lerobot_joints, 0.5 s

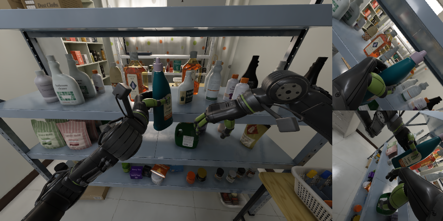R joints 86 68 -51 121 107 -78 -15, 393 -206 1170, 22 0 -98, 35 93 8, 68, tips 15 5 124, 24 88 125, 7 88 125, -10 40 66, -21 39 59. L joints 61 12 -48 127 -2 -86 135, 495 -42 1277, 57 -82 0, -82 -57 -1, 42, tips 15 -18 124, 20 -74 125, 4 -75 125, -13 -75 121, -27 -88 110. Torso joints 441. Base. Head -7 30. Camera 114 -13 1435, 86 -10 -50, -12 -99 0
{"right_j1.pos": 85.8, "right_j2.pos": 67.5, "right_j3.pos": -50.8, "right_j4.pos": 120.9, "right_j5.pos": 106.7, "right_j6.pos": -78.0, "right_j7.pos": -15.3, "right_grip.pos": 71, "right_thumb_x.pos": 15.4, "right_thumb_y.pos": 5.2, "right_thumb_z.pos": 123.9, "right_index_x.pos": 24.1, "right_index_y.pos": 88.5, "right_index_z.pos": 125.4, "right_middle_x.pos": 6.6, "right_middle_y.pos": 88.5, "right_middle_z.pos": 125.1, "right_ring_x.pos": -9.9, "right_ring_y.pos": 39.9, "right_ring_z.pos": 66.0, "right_little_x.pos": -21.1, "right_little_y.pos": 39.3, "right_little_z.pos": 59.5, "left_j1.pos": 60.9, "left_j2.pos": 11.8, "left_j3.pos": -47.6, "left_j4.pos": 127.4, "left_j5.pos": -1.7, "left_j6.pos": -85.6, "left_j7.pos": 135.3, "left_grip.pos": 43, "left_thumb_x.pos": 15.0, "left_thumb_y.pos": -17.9, "left_thumb_z.pos": 124.2, "left_index_x.pos": 20.2, "left_index_y.pos": -74.2, "left_index_z.pos": 125.3, "left_middle_x.pos": 3.8, "left_middle_y.pos": -75.0, "left_middle_z.pos": 125.0, "left_ring_x.pos": -12.6, "left_ring_y.pos": -75.2, "left_ring_z.pos": 121.1, "left_little_x.pos": -27.2, "left_little_y.pos": -87.6, "left_little_z.pos": 109.7, "t1.pos": 441.1, "forward.pos": 0.0, "left.pos": 0.0, "turn_left.pos": 0.0, "pan.pos": -6.9, "tilt.pos": 29.8}

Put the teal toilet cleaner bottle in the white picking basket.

{"right_j1.pos": 96.9, "right_j2.pos": 58.0, "right_j3.pos": -48.0, "right_j4.pos": 107.5, "right_j5.pos": 113.3, "right_j6.pos": -92.1, "right_j7.pos": -26.2, "right_grip.pos": 71, "right_thumb_x.pos": 15.4, "right_thumb_y.pos": 5.3, "right_thumb_z.pos": 123.9, "right_index_x.pos": 24.0, "right_index_y.pos": 88.7, "right_index_z.pos": 125.4, "right_middle_x.pos": 6.6, "right_middle_y.pos": 88.6, "right_middle_z.pos": 125.1, "right_ring_x.pos": -10.0, "right_ring_y.pos": 39.9, "right_ring_z.pos": 65.6, "right_little_x.pos": -20.8, "right_little_y.pos": 39.4, "right_little_z.pos": 59.5, "left_j1.pos": 47.6, "left_j2.pos": 15.0, "left_j3.pos": -54.5, "left_j4.pos": 126.1, "left_j5.pos": 0.4, "left_j6.pos": -58.9, "left_j7.pos": 134.0, "left_grip.pos": 28, "left_thumb_x.pos": 19.5, "left_thumb_y.pos": -50.0, "left_thumb_z.pos": 115.1, "left_index_x.pos": 20.1, "left_index_y.pos": -54.4, "left_index_z.pos": 120.3, "left_middle_x.pos": 4.3, "left_middle_y.pos": -66.5, "left_middle_z.pos": 122.9, "left_ring_x.pos": -12.7, "left_ring_y.pos": -71.6, "left_ring_z.pos": 120.7, "left_little_x.pos": -27.2, "left_little_y.pos": -88.5, "left_little_z.pos": 109.7, "t1.pos": 441.2, "forward.pos": 0.0, "left.pos": 0.0, "turn_left.pos": 0.0, "pan.pos": -6.9, "tilt.pos": 29.8}
